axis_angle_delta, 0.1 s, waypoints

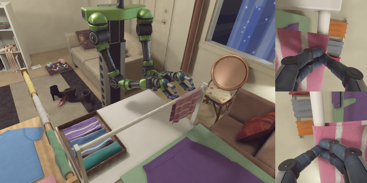R 797 -58 365, 99 -1 -14, -14 0 -99, 0, tips 0 -5 145, 12 5 146, -12 4 146. L 798 100 365, 99 0 -13, 13 0 99, 0, tips 0 5 145, 12 -4 147, -12 -4 147. Base. Camera 1304 -770 1004, -63 50 -59, 60 80 5

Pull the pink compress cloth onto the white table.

right position: -0.2 0.1 -0.2; rotation: -0.04 1.00 -0.01 0.9; thumb: 0.0 -0.6 0.0; index: 0.0 0.5 0.0; middle: 0.0 0.5 0.0
left position: -0.4 0.1 -0.2; rotation: -0.07 0.99 -0.15 0.8; thumb: 0.0 0.5 0.0; index: 0.0 -0.4 0.0; middle: 0.0 -0.4 -0.1
base: 0.0 0.0 0.0
